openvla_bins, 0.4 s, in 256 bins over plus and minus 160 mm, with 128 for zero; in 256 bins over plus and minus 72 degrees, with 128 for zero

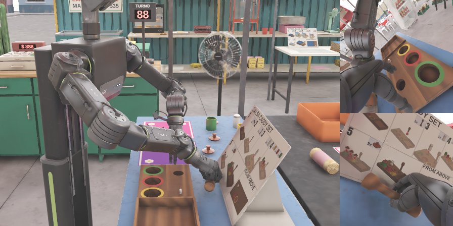R 147 236 1310, 16 84 51, 97 -3 -25, 12, tips 12 27 104, 20 53 105, 5 52 104, -8 34 52, -17 33 47. L 10 162 1395, 0 95 30, -3 -30 95, 81, tips 13 11 103, 20 -89 104, 5 -89 105, -8 -34 56, -18 -32 50. Base. Camera 670, 0 -95 -31

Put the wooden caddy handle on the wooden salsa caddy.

116 96 114 109 115 127 2 128 134 125 127 125 127 128 126 126 128 129 126 128 128 127 128 128 128 128 128 128 255 128 128 128 128 128 128 128 128 128 128 128 128 128 128 128 128 128 128
